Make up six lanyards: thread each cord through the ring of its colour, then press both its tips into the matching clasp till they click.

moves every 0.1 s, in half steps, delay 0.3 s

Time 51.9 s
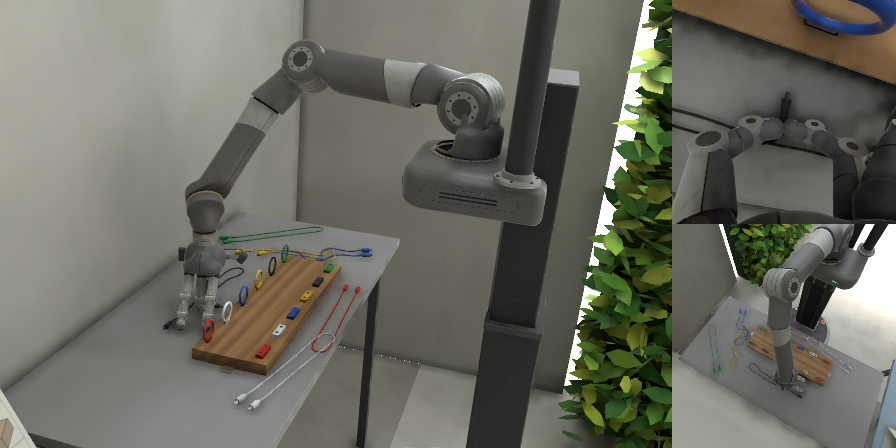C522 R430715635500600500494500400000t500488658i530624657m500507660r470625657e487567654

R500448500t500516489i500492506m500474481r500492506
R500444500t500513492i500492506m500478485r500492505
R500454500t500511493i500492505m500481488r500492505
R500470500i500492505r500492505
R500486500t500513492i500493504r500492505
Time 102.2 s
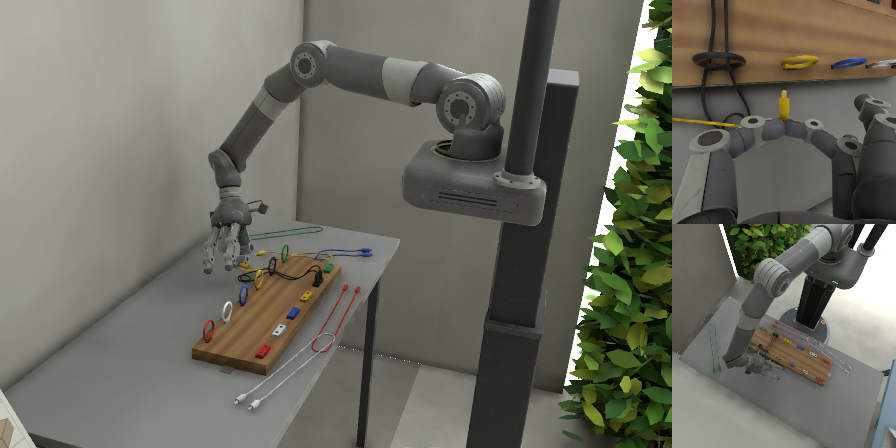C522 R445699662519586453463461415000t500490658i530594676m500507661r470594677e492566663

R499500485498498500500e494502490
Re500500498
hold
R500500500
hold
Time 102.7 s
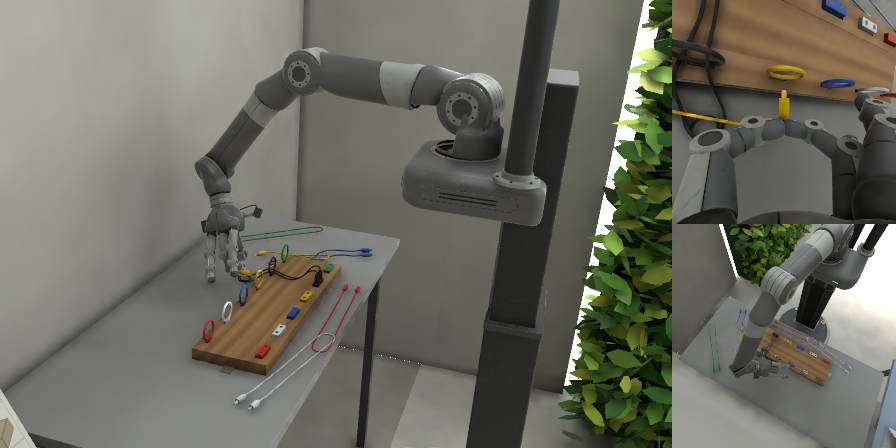C522 R446700655527584453475459412000t500490658i530594676m500507661r470594677e488570656

hold
R507502497501504504500
R514504495503506507500
R523502491504508509500
R529504488504510509500
R531504489503506507500
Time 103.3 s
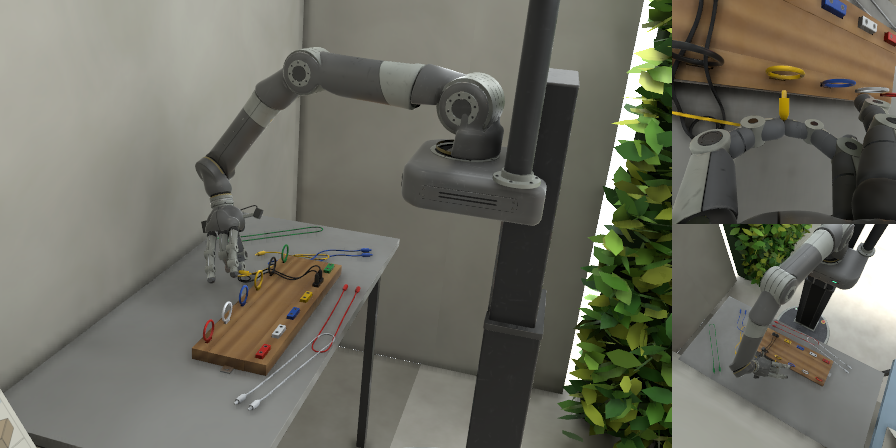C522 R446701654525585453475459412000t500490658i530594676m500507661r470594677e488569657

R529504490
R527504492
R525506491502500499500
R520510494509500496500
R511512496515500495500
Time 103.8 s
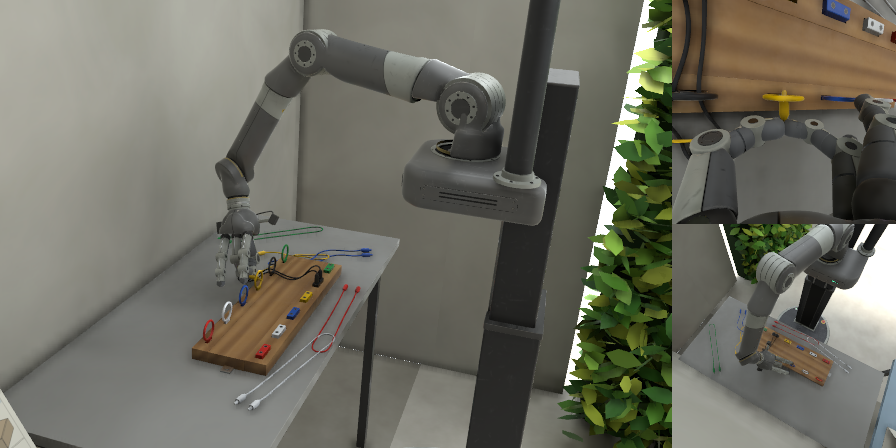C522 R454702652517587454472460413000t500490658i530594676m500507661r470594677e491559660

R503510497517500496500
R500508498514500495500m500462466r500501500
R500504500507500496500t500517486i500508496m500472476r500508496
R501502502t500502496i500520489m500493492r500519490
Rt500490500i500521488m500510499r500522486
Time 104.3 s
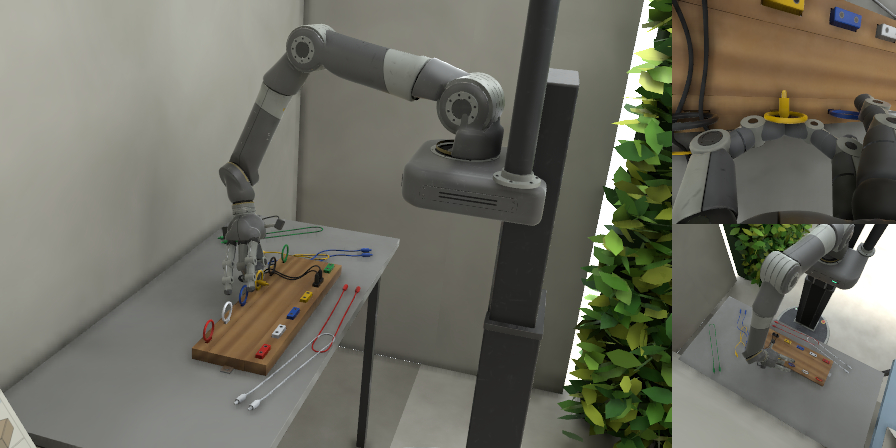C522 R458705650520591463471469410000t500490658i530594676m500507661r470594677e489556655

R500500500t500489499i500516490m500513499r500517488
Rt500488500i500514489m500514500r500509493
Rt500494500m500507501r500507494
Rm500502501
Rt500500501m500499501r500505496
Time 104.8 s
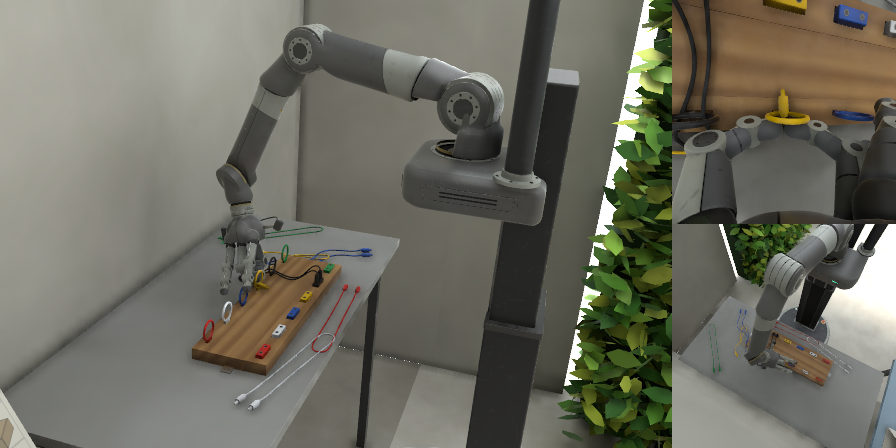C522 R458705651521591466470472409006t500484658i530615665m500513659r470614666e488556653

hold
Rt500501500m500499500
Rt500501500r500505496
Rr500504496
hold
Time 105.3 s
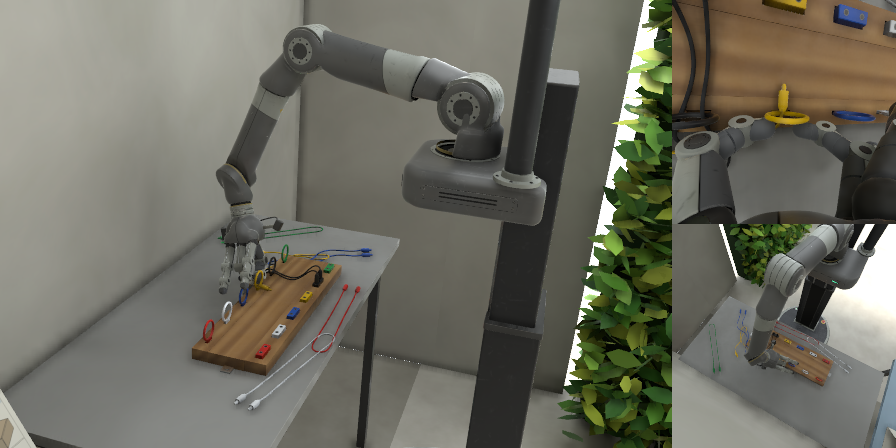C522 R458705651521591466470472409019t500478658i530624657m500520660r470619662e488556653

hold
R500492500501500502500
R498484500503500503500
R498474500507500506500
R498468500514502511500
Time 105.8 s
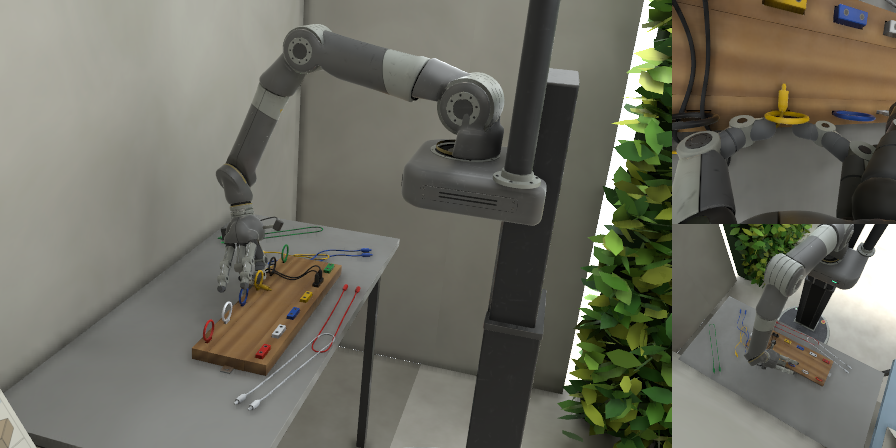C522 R458705651521591466470472409018t500478658i530624657m500520660r470624657e488556653

R498466500520506519500
R500466498522506522500
R514472493519504517500
R527482490514502511500
R536496488510500509500
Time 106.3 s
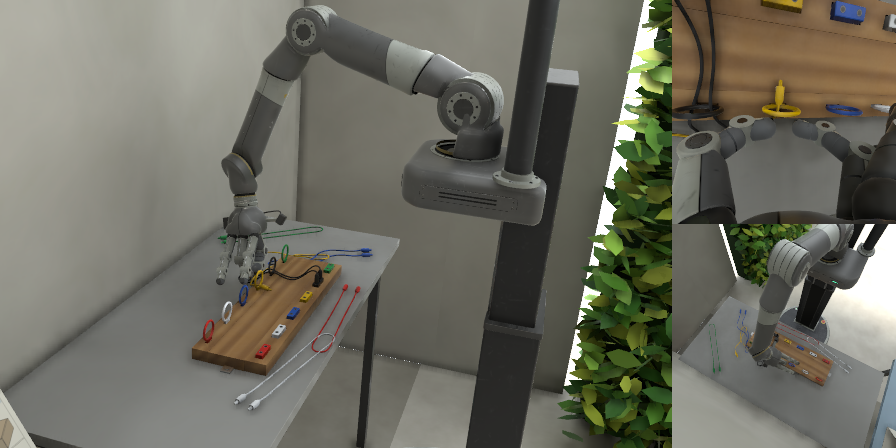C522 R457698651511596475471479407018t500478658i530624657m500520660r470625657e490544649

R535510490509500506500
R522518493509500506500
R509518496509500506500
R502512499
R502504500502500500500
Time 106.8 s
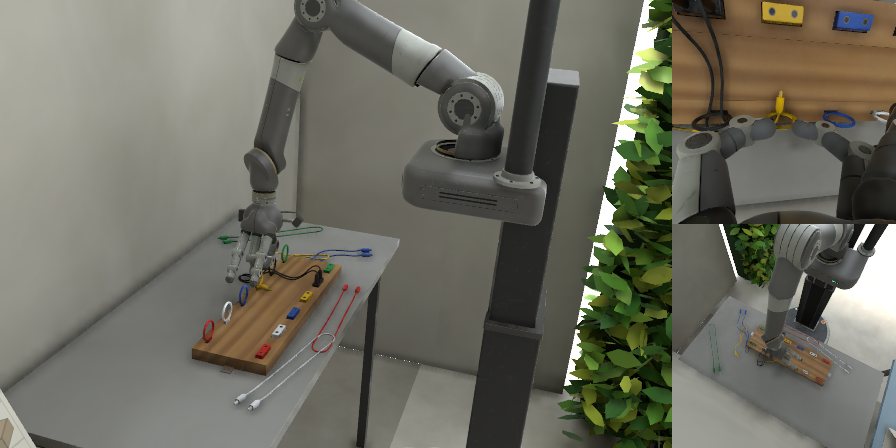C522 R464695649500599488470488405018t500478658i530624657m500520660r470625657e493533646

hold
hold
R500508500
R500516500502500499500
R500528500
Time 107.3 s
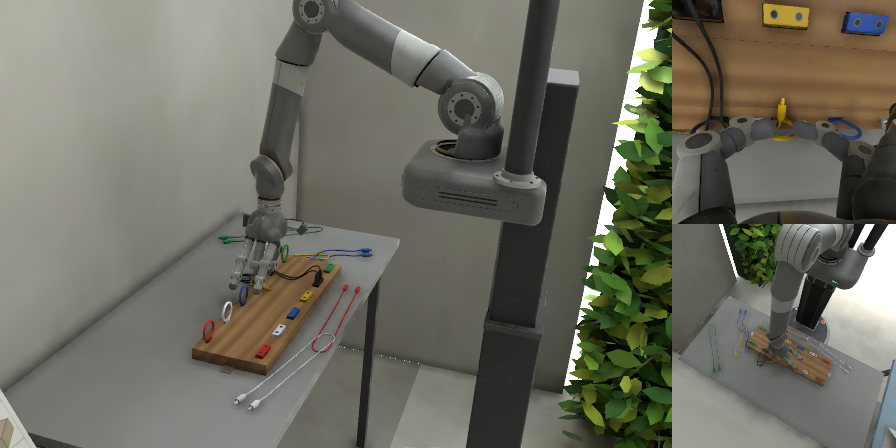C522 R465698648497600492471492405018t500478658i530624657m500520660r470625657e493534646

R500536498505502497500
R500534498
R499526498
R500516500
R501508502
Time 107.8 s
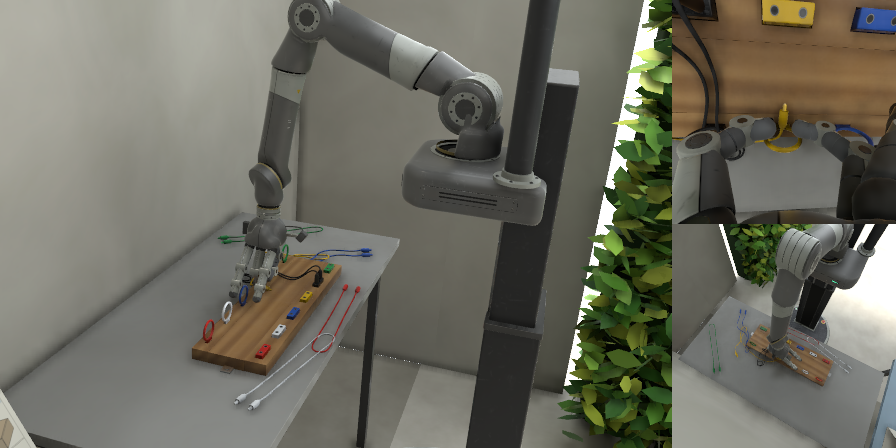C522 R465704648498600494470494405018t500478658i530624657m500520660r470625657e489539644

R500504500
Rt500499501
Rt500502501m500496500
Rt500503501m500495500
Rt500503501m500495500
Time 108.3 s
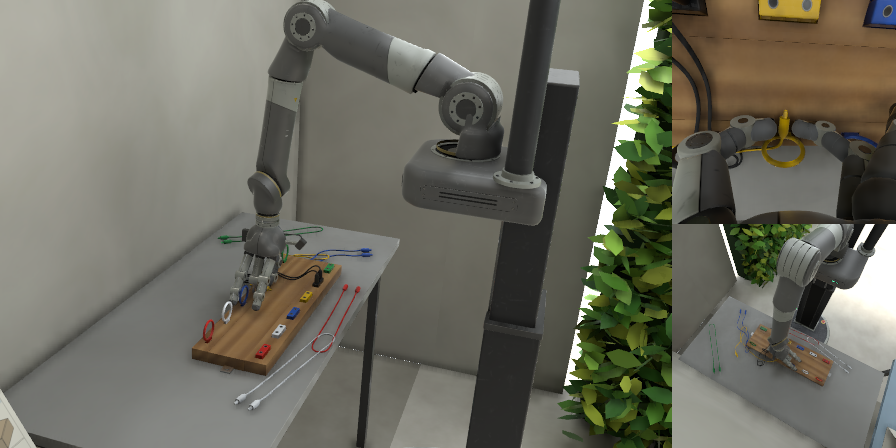C522 R465708648499600495470495405017t500479657i530624657m500520660r470625657e488543643

Rt500503501m500496500
Rt500503501
Rt500499500m500497498
R500504498t500502498i500495504m500492495r500495505
Rt500505496i500493506m500487492r500493506
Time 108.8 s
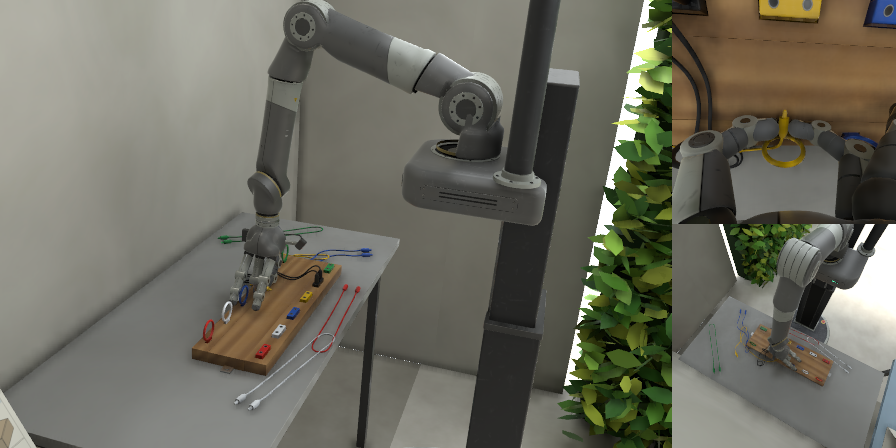C522 R465708648499600495470495405009t500482657i530624657m500515660r470625657e488543643

Rt500506497i500492506r500493506
Rt500507497i500492506m500488494r500492506
Ri500492506r500492506
R500498498493500503500t500508498i500492505r500492506
R500494498487500503500t500508497i500492505r500492505
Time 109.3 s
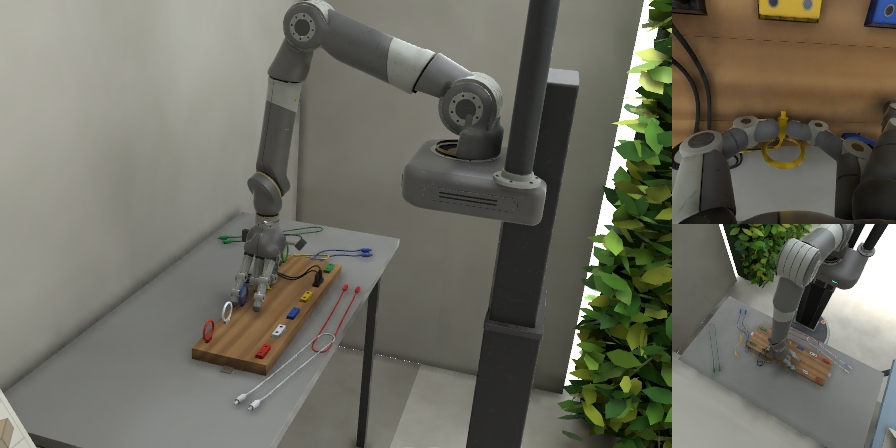C522 R465708648499600495470495405005t500483656i530619661m500512658r470620661e488543643

R501486502480500506500i500492505r500492505
R501480502471500510500t500506497i500492505m500489495r500492505e559498606
R501478502469500511500t500505498i500492505m500491496r500492505e571506615
R501478502469500511500i500491504m500492496e573516608
R506478499471500510500t500504499m500493497
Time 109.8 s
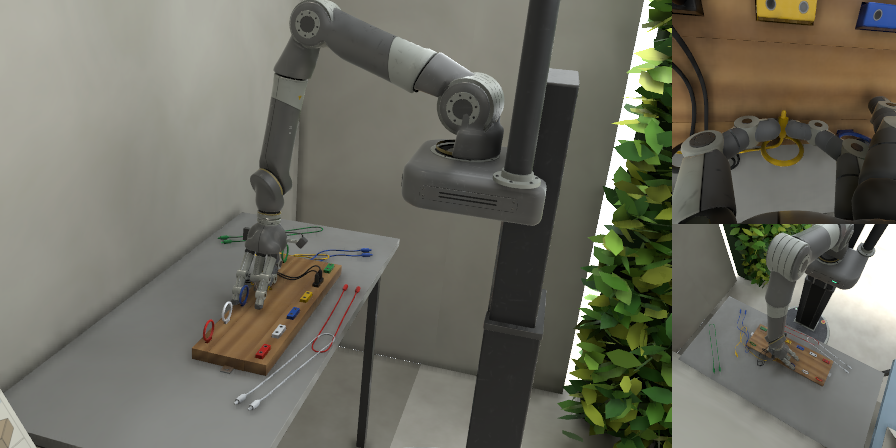C522 R465707648496599487470486406005t500484657i530607670m500512659r470607670e492542654

R514482495475500509500t500503498i500495502m500494497
R529488490485500505500t500503499m500495498
R540496487494500499500i500501500m500496498r500500499
R541506485506498493500t500502499i500503499m500497499r500502498
R536516488514496485500i500506497
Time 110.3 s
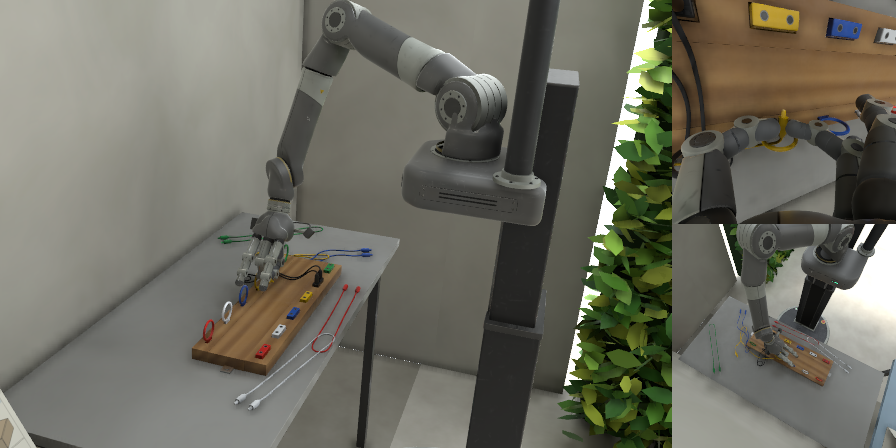C522 R466701647488591461472459413005t500483657i530595676m500512660r470600675e510545679

R529524488519494480500i500507496m500498499r500504498
R525526491522494478500t500501499i500508496r500505497
R520520494517496481500i500508496r500507496
R511512496513498487500i500505497m500498499r500505497
Rt500501500i500498501m500499500r500499501
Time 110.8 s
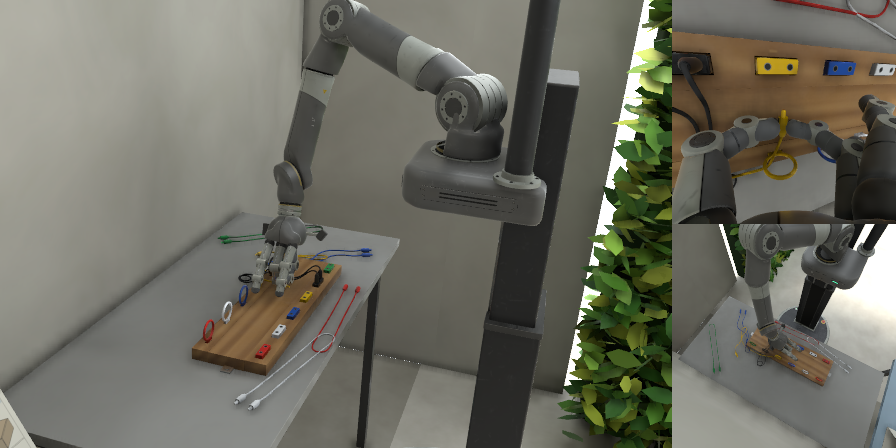C522 R477703644497594467471467410006t500483657i530600674m500512661r470601673e505543672

Rt500499500i500495503m500501500r500496503
R500500500t500498500m500502500
Rt500496500m500504500
Rt500495500m500505500
Rt500497500i500510493m500505499r500510493
